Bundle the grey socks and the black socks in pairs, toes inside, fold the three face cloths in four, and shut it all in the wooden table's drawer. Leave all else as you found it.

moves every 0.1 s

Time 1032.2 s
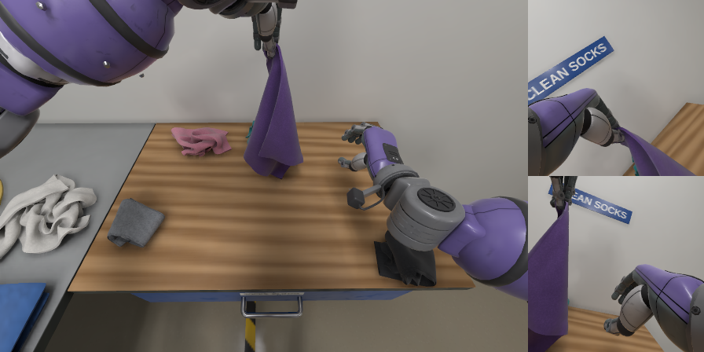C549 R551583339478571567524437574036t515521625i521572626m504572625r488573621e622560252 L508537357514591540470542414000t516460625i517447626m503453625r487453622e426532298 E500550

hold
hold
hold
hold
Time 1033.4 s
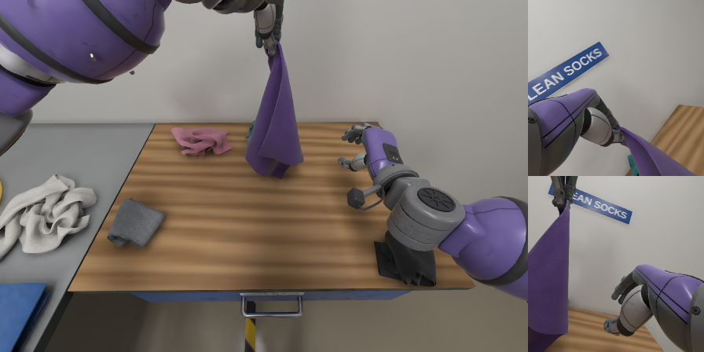C549 R551583339478571567524437574036t515521625i521572626m504572625r488573621e622560252 L509536357518591538461542418000t516460625i517447626m503453625r487453622e424533297 E500550

L501496498500513500500
L501496498500513499500
L502496498500514499500
L502496498500514500500
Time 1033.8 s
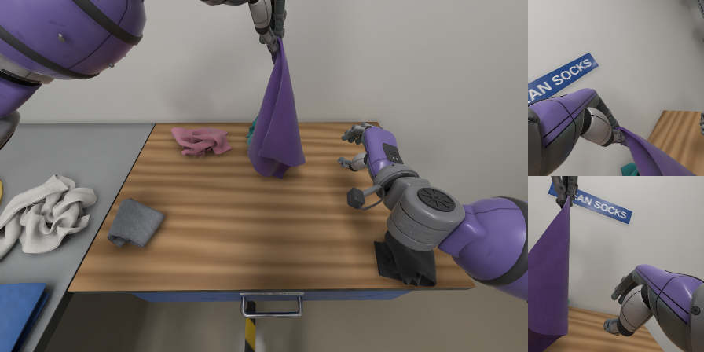C549 R551583339478571567524437574036t515521625i521573626m504572625r488573621e622560252 L510534356526590534445543428000t517460625i517446626m503453625r487453622e421533296 E500550

L502497498500513500500
L501497498500513500500
L501497498500513500500
L501497498500514500500
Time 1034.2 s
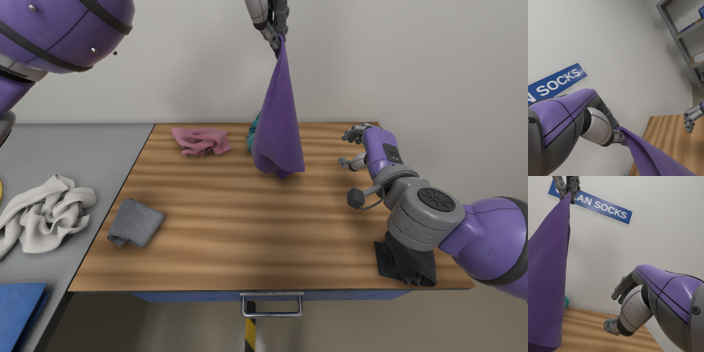C549 R551583339478571567524437574036t515521625i521572626m504572625r488573621e622560252 L511533355532591528432542440000t517460625i517446626m503453625r487453622e420534295 E500550

L502499498500514500500
L502499498500513499500
L501500498499513500500
L501500498499514500500e504499502
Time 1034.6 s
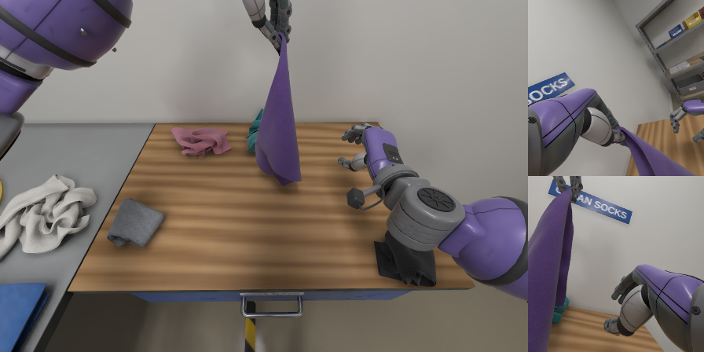C549 R551583339478571567524437574036t515521625i521572626m504572625r488573621e622560252 L512532353537591521421542455000t517460625i517446626m503454625r487453622e422535296 E500550

L501500498500514500500
L501500498500513500500
L501500498500513500500
L501500498500514500500
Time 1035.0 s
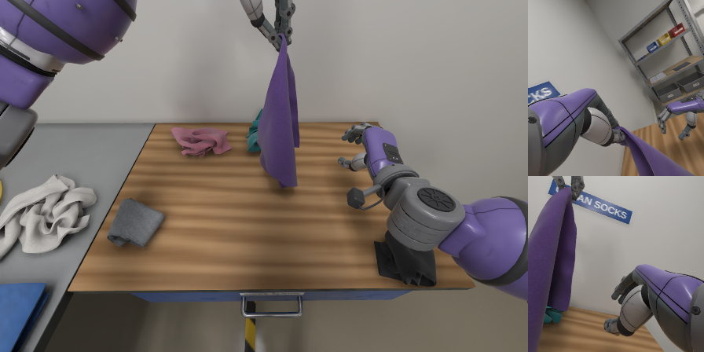C549 R551583339478571567525437574036t515521625i521572626m504572625r488573621e622560252 L512532352541590513414543473000t517460625i517446626m504454625r487453622e425536297 E500550

L501500498500514500500
L502500498500513500500
L501500498500513500500
L501500497500513500500
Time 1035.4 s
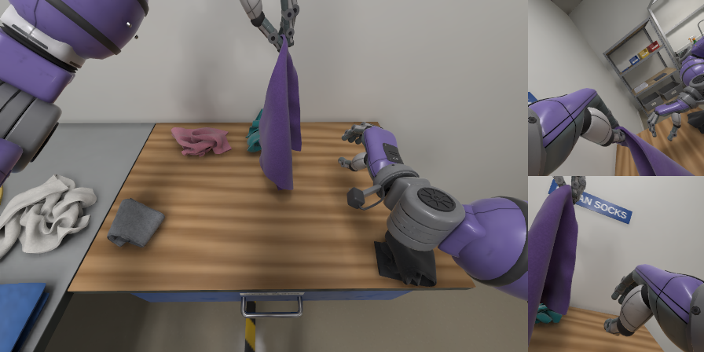C549 R551583339478571567525437574036t515521625i521572626m504572625r488573621e622560252 L513532351543590504410543491000t518460625i517446626m504454624r487453622e431536300 E500550

L501500498500513501500
L501500498500513501500
L502499498500513500500
L501500498500513500500
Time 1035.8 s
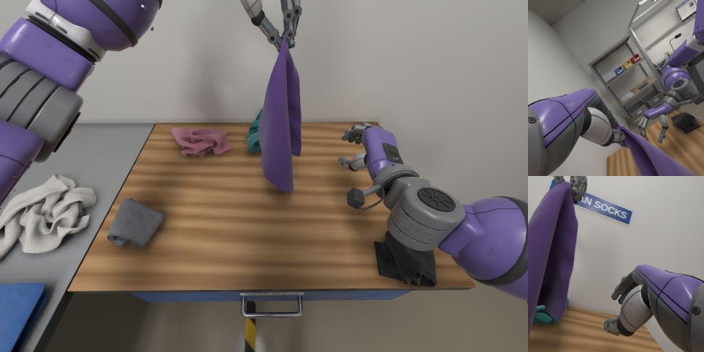C549 R551583339478571567525437574036t515521625i521573626m504572625r488573621e622560252 L513532349542590496410543509000t518460625i516446626m504454624r487453622e438534302 E500550

L501500498500511500500
L501500498500508501500
R500500499 L500500499500506501500
hold
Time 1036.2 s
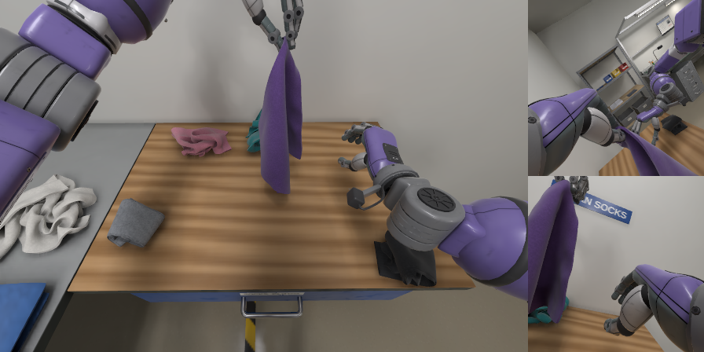C549 R551583339478571567525437574036t515521625i521572626m504572625r488573621e622560252 L514532348541591490412542522000t518460625i516446626m504455624r487453622e444531303 E500550

hold
hold
hold
hold
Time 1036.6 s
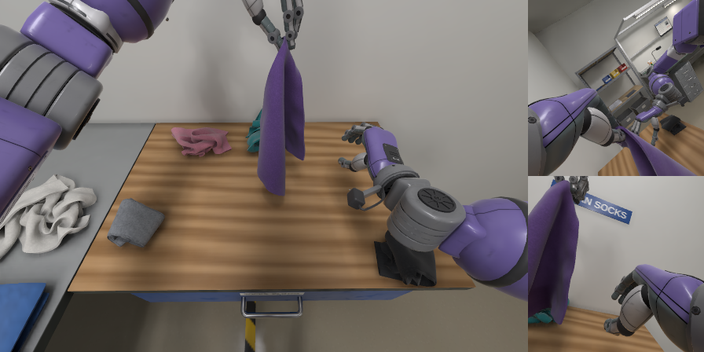C549 R551583339478571567524437574036t515521625i521572626m504572625r488573621e622560252 L514532349541591490412542522000t518460625i516446626m504455624r487453622e444531303 E500550

hold
hold
hold
hold
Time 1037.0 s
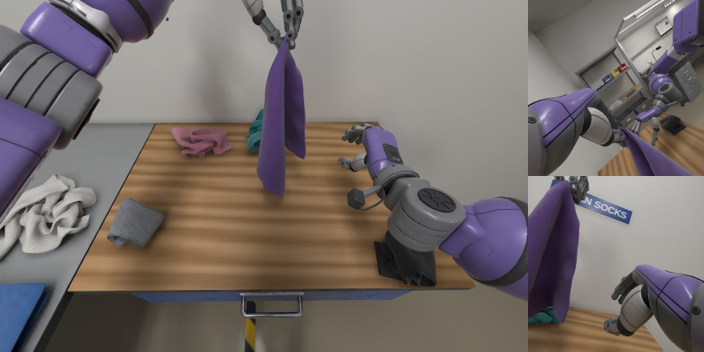C549 R551583339478571567524437574036t515521625i521573626m504572625r488573621e622560252 L514532349541591490412542522000t518460625i516446626m504455624r487453622e444531303 E500550

hold
hold
hold
hold
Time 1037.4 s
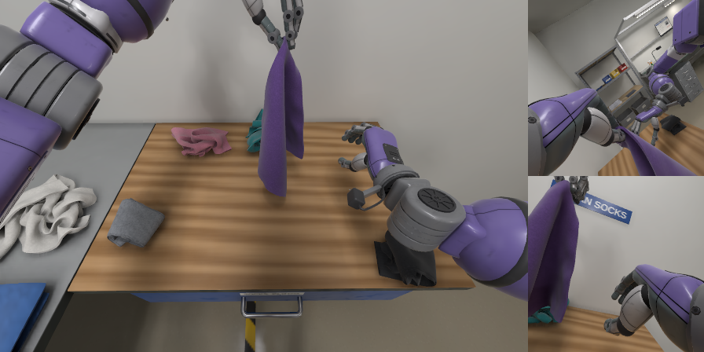C549 R551583339478571567524437574036t515521625i521572626m504572625r488573621e622560252 L514532349541591490412542522000t518460625i516446626m504455624r487453622e444531303 E500550

hold
hold
hold
hold
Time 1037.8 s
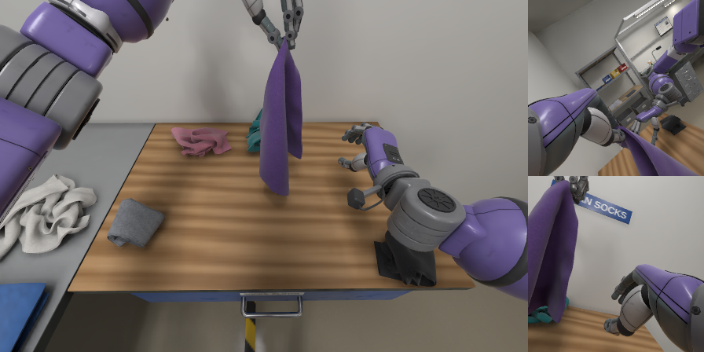C549 R551583339478571567524437574036t515521625i521572626m504572625r488573621e622560252 L514532349541591490412542522000t518460625i516446626m504455624r487453622e444531303 E500550

hold
hold
hold
hold
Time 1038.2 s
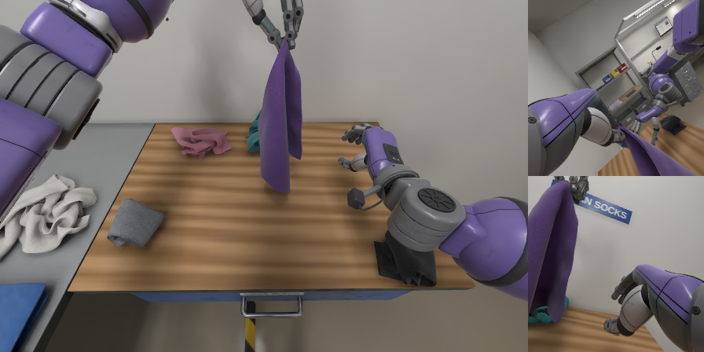C549 R551583339478571567524437574036t515521625i521572626m504572625r488573621e622560252 L514532349541591490412542522000t518460625i516446626m504455624r487453622e444531303 E500550

hold
hold
hold
hold
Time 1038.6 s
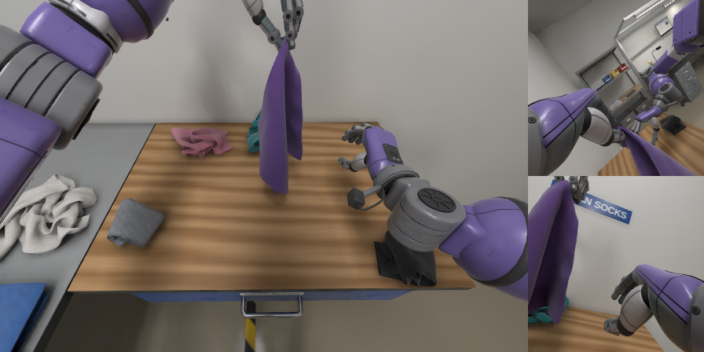C549 R551583339478571567524437574036t515521625i521572626m504572625r488573621e622560252 L514532349541591490412542522000t518460625i516446626m504455624r487453622e444531303 E500550

hold
hold
hold
hold
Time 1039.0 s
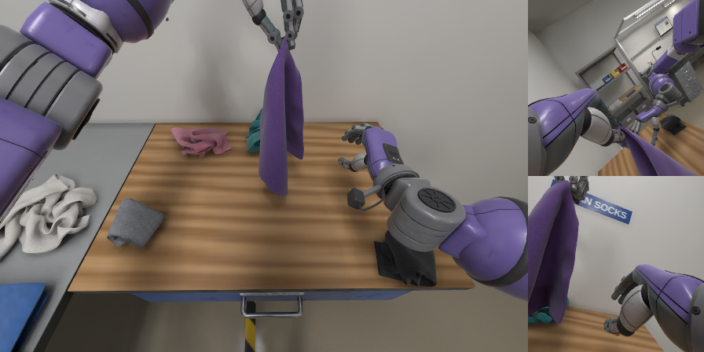C549 R551583339478571567524437574036t515521625i521573626m504572625r488573621e622560252 L514532349541591490412542522000t518460625i516446626m504455624r487453622e444531303 E500550

hold
hold
hold
hold
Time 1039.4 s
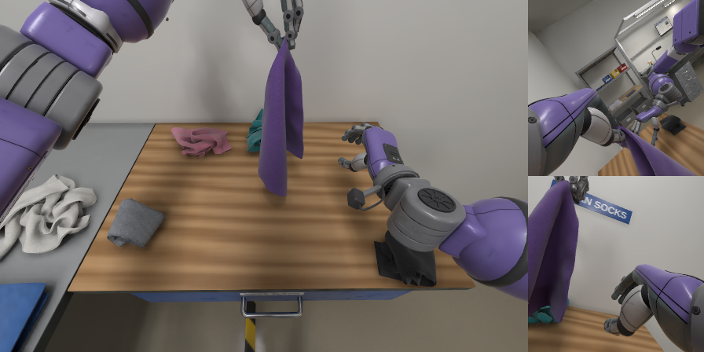C549 R551583339478571567524437574036t515521625i521572626m504572625r488573621e622560252 L514532349541591490412542522000t518460625i516446626m504455624r487453622e444531303 E500550

hold
R499500498500501502500
R497500496499502505500
R495499495498502508500
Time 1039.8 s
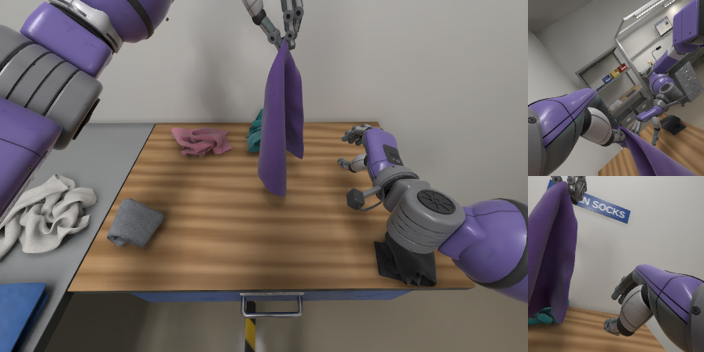C549 R550583338476570567528439574036t515521625i521572626m504572625r488573621e621560251 L514532349541591490412542522000t518460625i516446626m504455624r487453622e444531303 E500550

R493499494497503510500
R492500493497504512500
R490500493497505513500
R490500495497505513500
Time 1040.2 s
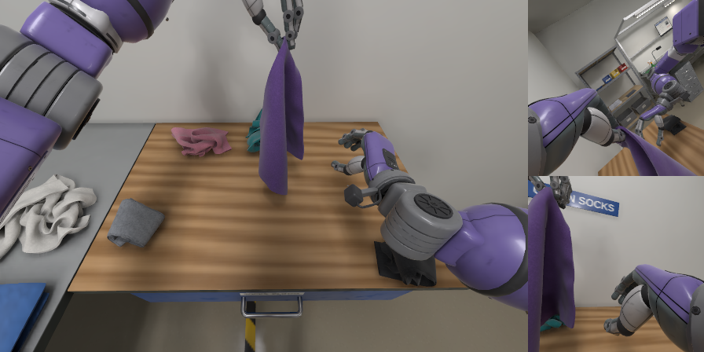C549 R547583335468568566542448574036t515521625i521572626m504572625r488573621e620564252 L514532349541591490412542522000t518460625i516446626m504455624r487453622e444531303 E500550

R490500497497504513500
R491500498496504514500e494507505
R491500498496504514500e493507506
R490500499497505513500e491510506
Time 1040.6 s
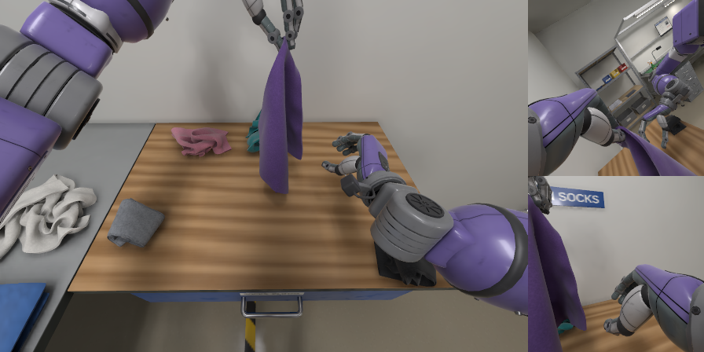C549 R542582334458564564556463574036t515521625i521573626m504572625r488573621e617568254 L514532349541591490412542522000t518460625i516446626m504455624r487453622e444531303 E500550

R489500500497505513500
R489501500497504513500
R490502501496504513500
R490502504497504513500
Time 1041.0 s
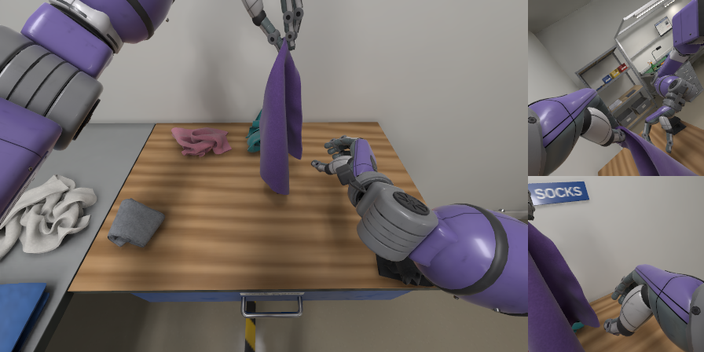C549 R537583334451558564567479571036t515521625i521573626m504572625r488573621e612573256 L514533349541591490412542522000t518460625i516446626m504455624r487453622e444531303 E500550

R489505506497504512500
R490508509497504510500
R491510512498503508500
R493509510499502506500
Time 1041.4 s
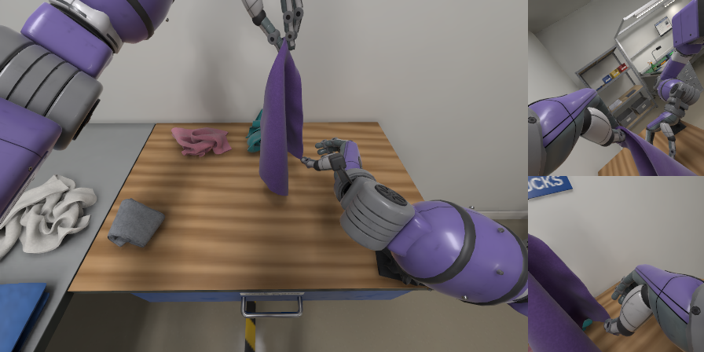C549 R532586338445553565573493568036t515521625i521572626m504572625r488573621e606579258 L514532349541591490412542522000t518460625i516446626m504455624r487453622e444531303 E500550

R495506508499502505500e494504505
R497503504
hold
hold
hold
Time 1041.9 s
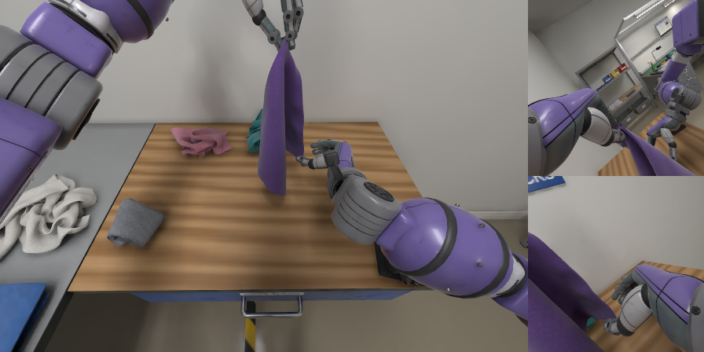C549 R531587340444551565575497566036t515521625i521572626m504572625r488573621e605580260 L514532349541591490412542522000t518460625i516446626m504455624r487453622e444531303 E500550

R499501502
R498502503
R496503505
R494504506
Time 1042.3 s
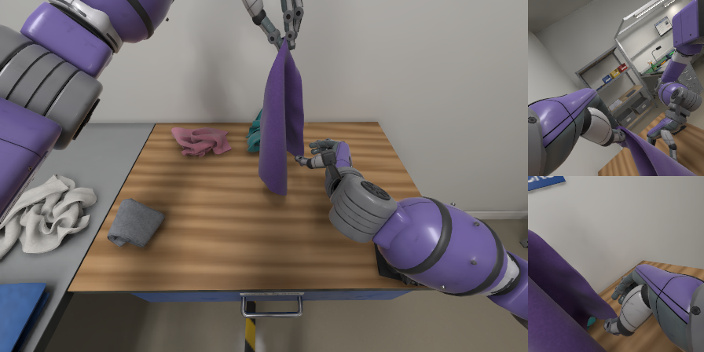C549 R530588341444551565575497566036t515521625i521572626m504572625r488573621e603581260 L514532349541591490412542522000t518460625i516446626m504455624r487453622e444531303 E500550

R494505507
R494506508
R494505508
R494504507
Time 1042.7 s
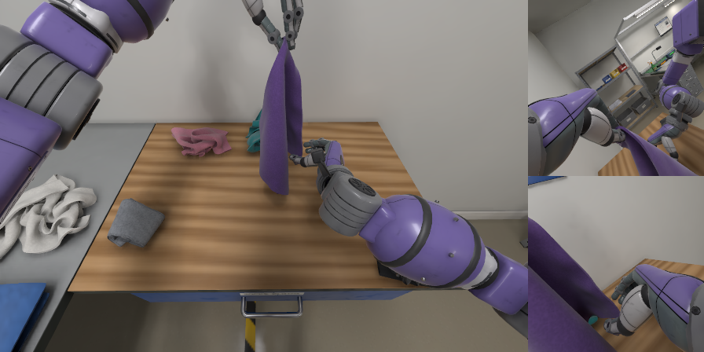C549 R527590345444551565575496566036t515521625i521573626m504572625r488573621e600583262 L514532349541591490412542522000t518460625i516446626m504455624r487453622e444531303 E500550

R495504505
R497503503
hold
hold
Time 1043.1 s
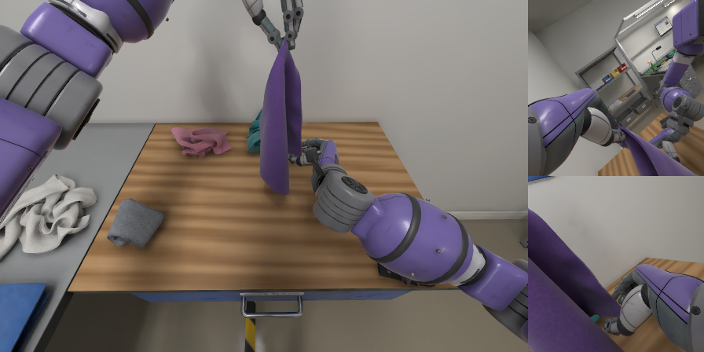C549 R526592346444551565575497567036t515521625i521572626m504572625r488573621e598584263 L514532349541591490412542522000t518460625i516446626m504455624r487453622e444531303 E500550

R500500500
hold
hold
hold
Rt500506500i500494500m500495500r500495500
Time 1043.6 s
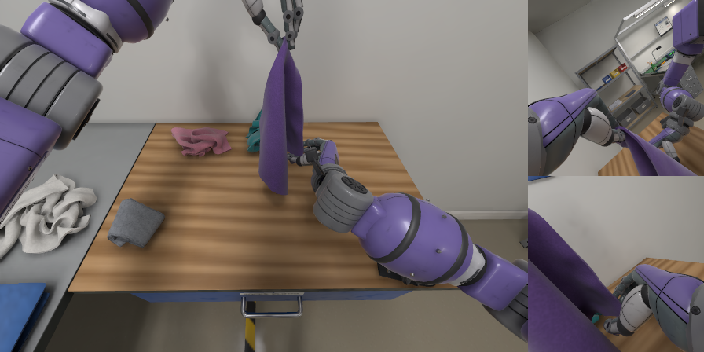C549 R526592346444551565575497566035t515522625i521572626m504572625r488573621e598584263 L514532349541591490412542522000t518460625i516446626m504455624r487453622e444531303 E500550

hold
Rt500505500i500494500m500495500r500495500
Rt500505500i500494500m500495500r500495500
Rt500505500i500494500m500495500r500495500
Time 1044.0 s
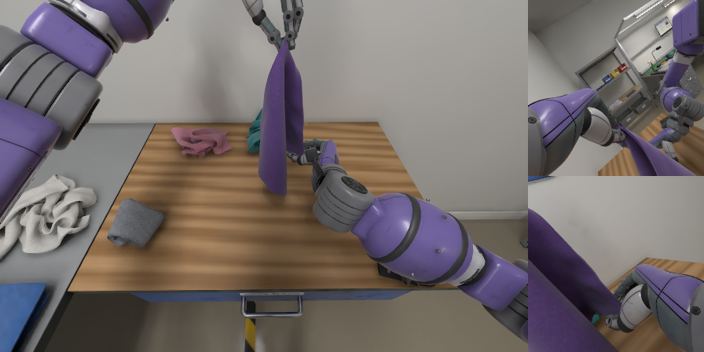C549 R526592346444551565575497566020t515529625i521564626m504565625r488565622e598584263 L514532349541591490412542522000t518460625i516446626m504455624r487453622e444531303 E500550

Rt500505500i500494500m500495500r500495500
Rt500505500i500494500m500495500r500495500
Rt500505500i500494500m500495500r500495500
Rt500505500i500494500m500495500r500495500
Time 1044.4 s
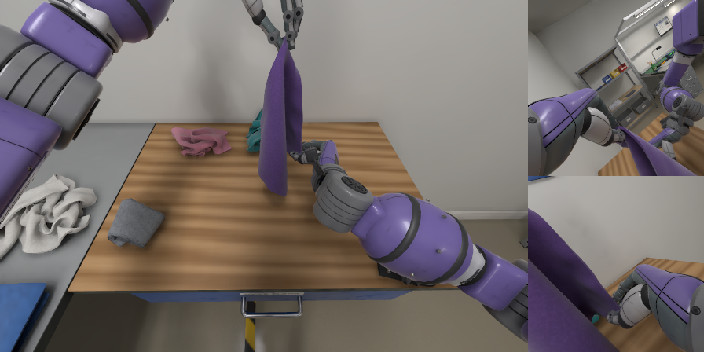C549 R526592346444551565575497566007t515535625i521556626m504559625r488559622e598584263 L514532349541591490412542522000t518460625i516446626m504455624r487453622e444531303 E500550

Rt500505500i500493500m500495500r500495500
Rt500505500i500493499m500495500r500495500
Rt500506499i500492498m500495500r500495500
Rt500509499m500494500r500495500
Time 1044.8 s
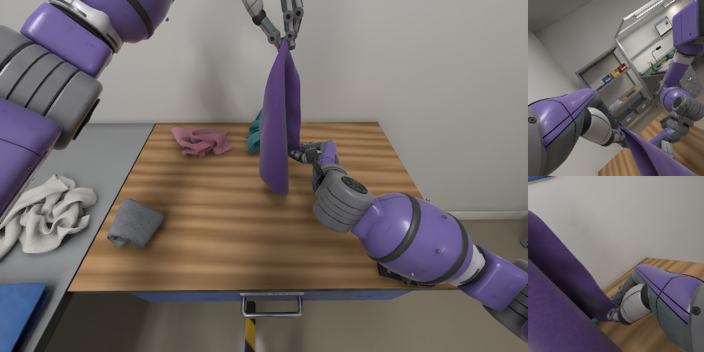C549 R526592346444551565575497566002t515536626i522553626m504554626r488553622e598584263 L514532349541591490412542522000t518460625i516446626m504455624r487453622e444531303 E500550

Rt500504499i499496499m500494500r500495500
Rt500506499i499495499m500495499r500495500
Rt501515495i498490496m500496497
Rt502523492i498485494m501494496
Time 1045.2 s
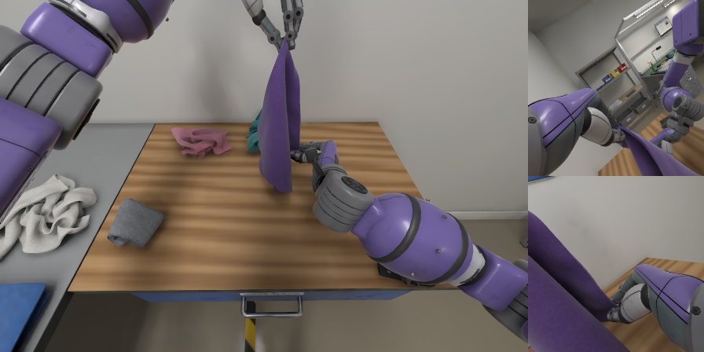C549 R526592346444551565575497566001t515537626i521553626m503552626r487547622e598584263 L514532349541591490412542522000t518460625i516446626m504455624r487453622e444531303 E500550

Rt503528489i498482493m501492496
Rm501492496
hold
Rt504528489
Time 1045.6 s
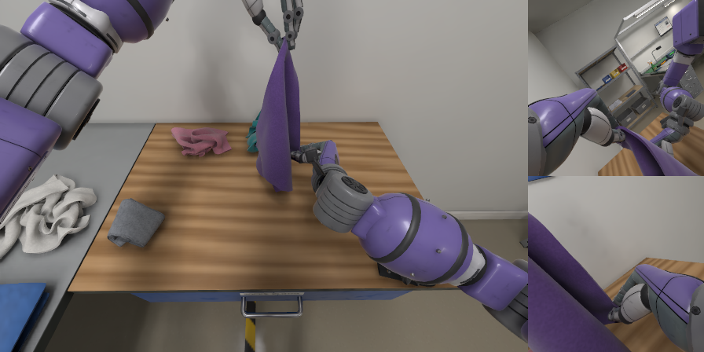C549 R526592346444551565575497566000t513537626i517553626m504551626r488547622e598584263 L514532349541591490412542522000t518460625i516446626m504455624r487453622e444531303 E500550

hold
hold
hold
hold
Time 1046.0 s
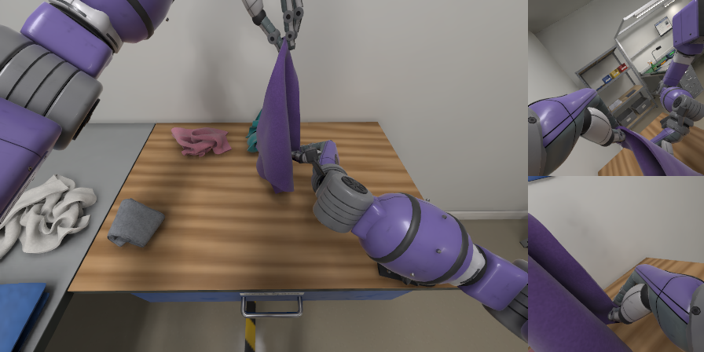C549 R526592346444551565575497566000t513537626i517553626m504551626r488547622e598584263 L514532349541591490412542522000t518460625i516446626m504455624r487453622e444531303 E500550

hold
hold
hold
hold
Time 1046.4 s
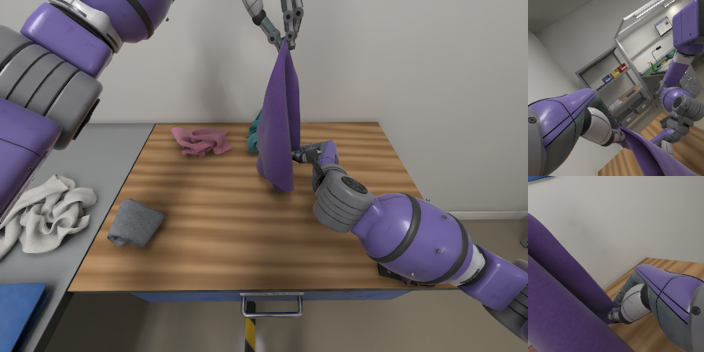C549 R526592346444551565575497566000t513537626i517553626m504551626r488547622e598584263 L514532349541591490412542522000t518460625i516446626m504455624r487453622e444531303 E500550

hold
hold
hold
hold
hold
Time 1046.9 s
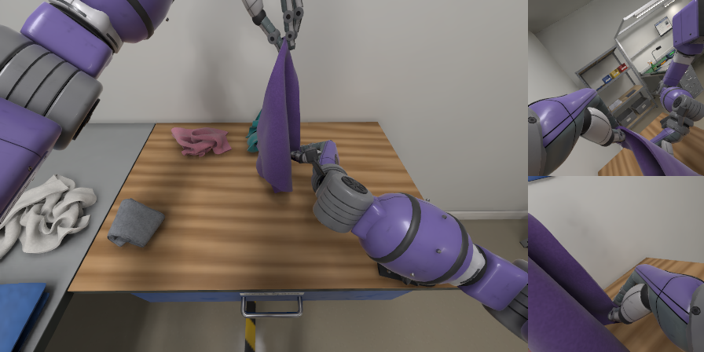C549 R526592346444551565575497566000t513537626i517553626m504551626r488547622e598584263 L514532349541591490412542522000t518460625i516446626m504455624r487453622e444531303 E500550

hold
hold
hold
hold
L500500499
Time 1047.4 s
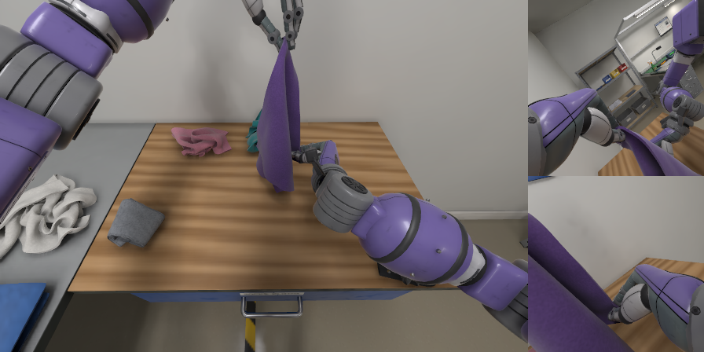C549 R526592346444551565575497566000t513537626i517553626m504551626r488547622e598584263 L514532349541591490412542522000t518460625i516446626m504455624r487453622e444531303 E500550

R502499500500498498500 L499500498501501499500
R505498500500496496500 L498500496502501499500
R509496499501493494500 L497500494503502499500
R512494498501491492500 L496500491504502498500
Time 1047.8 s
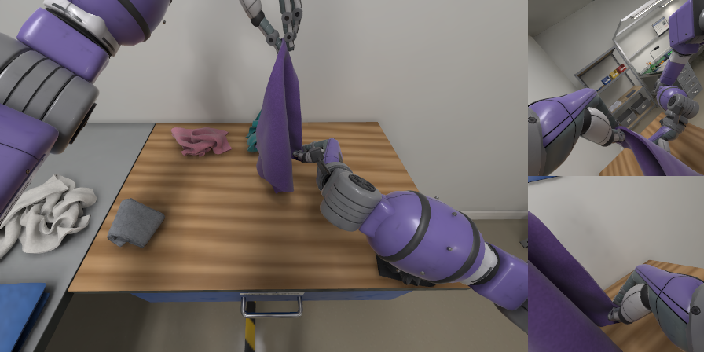C549 R528591346443554562570492571000t513537626i517553626m504551626r488547622e602581262 L513532347542590492413542525000t518460625i516446626m504455624r487453622e442532303 E500550

R514493498501490490500 L495500489504502498500
R514492498501489490500e524474496 L494500489505503498500
R515490498501488489500 L493501488505503498500
R516490499501489489500 L493501488505503498500e484507495
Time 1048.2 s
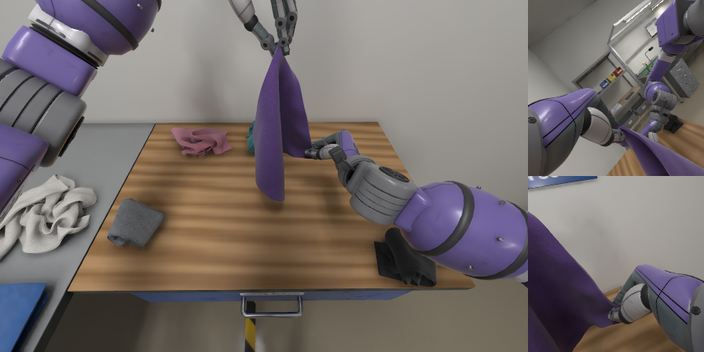C549 R534588345443562554556481581000t514537626i517553626m504551626r488547622e612570260 L511532342544590497415543531000t518460625i516446626m504455624r487453622e436537301 E500550

R517489499501489489500 L493503487505503498500
R517488499500488489500 L493504486505503498500
R516487499500488489500 L493505487505503498500
R516487500501488489500 L492507488505503498500
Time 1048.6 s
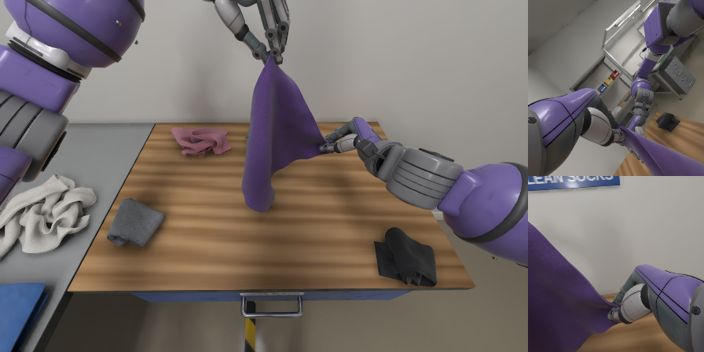C549 R542583344445571545537472589000t514537626i517553626m504550626r488547622e620558257 L507534337547588503418543538000t518460625i516446626m504455624r487453622e429541299 E500550

R515486499501489490500 L493508487505503497500
R515484499501489490500 L494507487505503497500
R514483499501488489500 L494509487505503498500
R514483499501488489500 L495510488505503498500
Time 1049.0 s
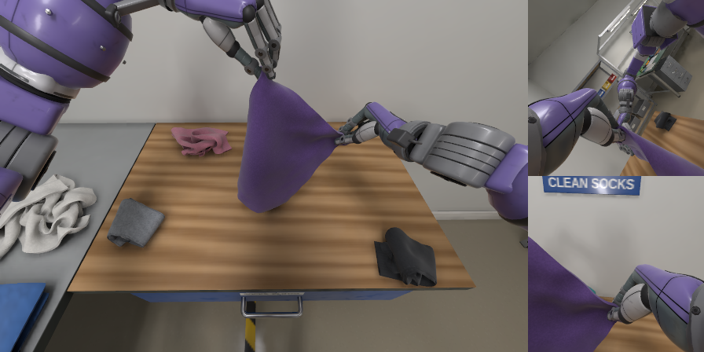C549 R548576343450579537516466593000t515536626i517553626m504550625r488547622e625547253 L505537331551586508421542545000t518460625i516446626m504455624r487453622e424546295 E500550

R513482498501489489500 L496510488505503498500
R512482498501489489500 L497511488505503498500
R511482498500489489500 L498511489505503498500
R510482498500488489500 L499511489505503498500
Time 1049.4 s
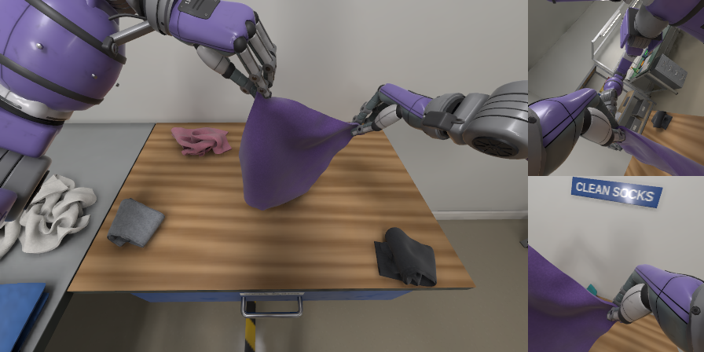C549 R554569342458586530494464593000t515536626i517553626m504549625r488547622e627540251 L504542326554583513425541551000t518460625i516446626m504455624r487453622e420552292 E500550

R509482497501488489500 L499511489505503498500
R507482496501489489500 L500511489505503498500
R507482496501488489500 L501510490506503498500e492508492
R506483496501488489500 L501510491506503498500
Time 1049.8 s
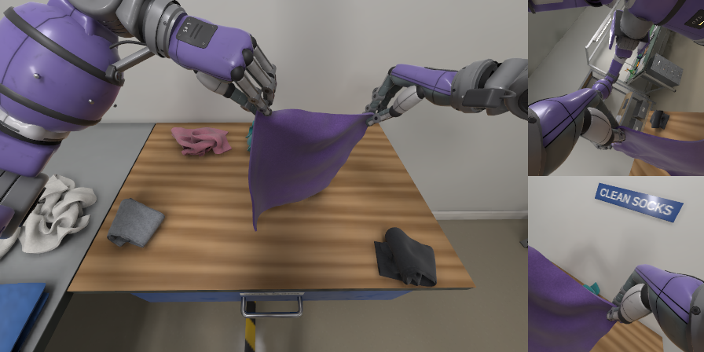C549 R558561341468591525472466590000t516536626i517553626m504549625r488547622e628536250 L504546322557580518428538558000t518459625i516446626m504455624r487453622e417556288 E500550

R505484495501488489500 L502509490505503498500
R504485495501488489500 L503509491505503498500
R503485495501489490500 L503508492505503498500
R503488496500491491500 L504506493504502498500
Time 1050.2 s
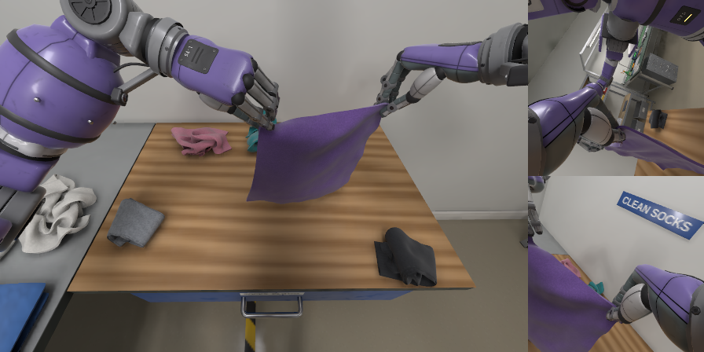C549 R560554338479595522452470583000t516536626i517553626m504548625r488547622e628534252 L505550318560577521432536564000t518459625i516446626m504455624r487453622e415560286 E500550

R502491496500493493500e498494505 L503504495503502498500
R501493497500495495500e499494503 L502504496502501499500
hold
R500500500500499499500 L501501499501500500500
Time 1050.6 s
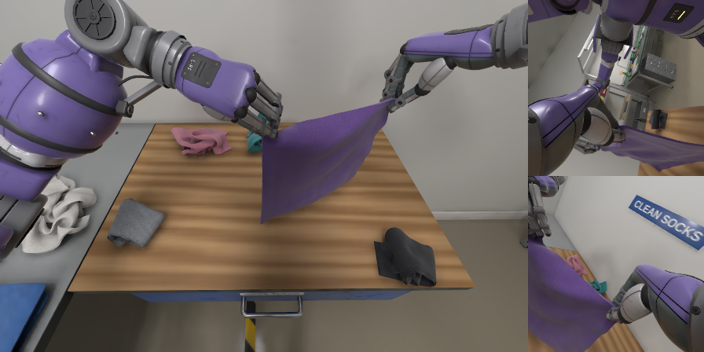C549 R561552337485597521444474578000t516536626i517553626m504548625r488547622e627532253 L506552316562575523433534566000t518459625i516446626m504455624r487453622e415562284 E500550

hold
hold
hold
hold
